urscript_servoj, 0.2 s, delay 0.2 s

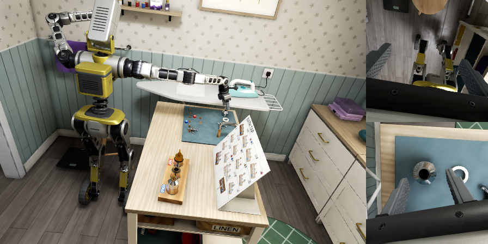R joints 53 91 -70 45 -85 59 24, 272 -806 91, 13 -32 -94, -93 -37 -1, 59. L joints 133 38 -102 101 126 -98 63, 378 143 358, 0 0 -100, 0 -100 0, 110. Torso joints 444. Base. Camera -1246 -603 852, 85 5 -53, 13 -99 11
servoj([0.9188, 1.5839, -1.2293, 0.7860, -1.4817, 1.0312, 0.4221]) # right
rq_move(117) # right
servoj([2.3173, 0.6554, -1.7731, 1.7696, 2.1951, -1.7165, 1.1005]) # left
rq_move(0) # left
set_torso([0.444])
set_base([0.000, 0.000, 0.0000])

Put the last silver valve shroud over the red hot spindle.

servoj([0.9110, 1.5311, -1.2320, 0.7199, -1.4832, 0.9986, 0.4016]) # right
set_base([0.000, 0.000, -0.0002])
